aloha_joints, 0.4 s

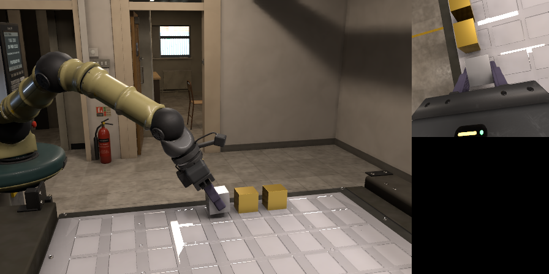R joints 56 57 25 64 2 40 -47, 623 -441 35, 51 1 -86, 0 -100 0, 42. Torso joints 937. Camera 431 -1246 419, 19 94 -26, 98 -20 0
[0.985, 0.988, 0.441, 1.118, 0.027, 0.695, -0.824, 0.38, 0.937]

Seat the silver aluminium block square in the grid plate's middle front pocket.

[0.979, 0.998, 0.434, 1.127, 0.022, 0.676, -0.824, 0.29, 0.937]
